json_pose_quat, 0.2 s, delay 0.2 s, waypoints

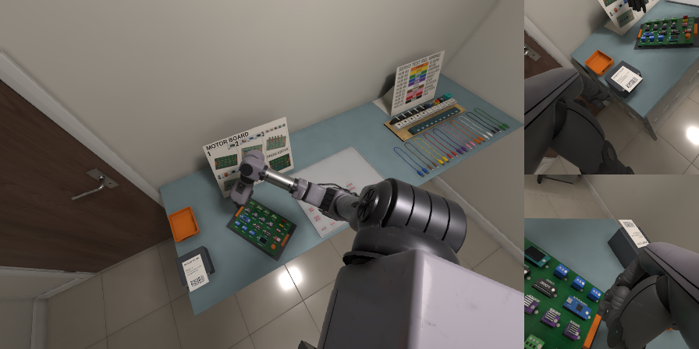R 391 -305 142, 0 0 -100, 10 100 0, 0, tips 23 45 82, 20 48 125, 5 43 75, -11 40 68, -27 38 60. L 346 280 370, -23 8 -97, -55 81 20, 96, tips 15 12 123, 26 -105 124, 5 -106 125, -16 -106 122, -40 -102 103. Base. Head -64 60. Camera 189 -60 936, 22 -45 -87, -90 -44 0
{"right": {"position": [0.391, -0.305, 0.142], "rotation": [0.002, 0.049, 0.999, -0.001], "gripper": 0.000, "thumb": [0.023, 0.045, 0.082], "index": [0.020, 0.048, 0.125], "middle": [0.005, 0.043, 0.075], "ring": [-0.011, 0.040, 0.068], "little": [-0.027, 0.038, 0.060]}, "left": {"position": [0.346, 0.280, 0.370], "rotation": [0.100, 0.297, -0.947, -0.073], "gripper": 0.096, "thumb": [0.015, 0.012, 0.123], "index": [0.026, -0.105, 0.124], "middle": [0.005, -0.106, 0.125], "ring": [-0.016, -0.106, 0.122], "little": [-0.040, -0.102, 0.103]}, "base": [0.000, 0.000, 0.000], "head": [-1.118, 1.049]}

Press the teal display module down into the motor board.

{"right": {"position": [0.348, -0.276, 0.116], "thumb": [0.021, 0.044, 0.080], "index": [0.021, 0.048, 0.125], "ring": [-0.011, 0.040, 0.066]}}
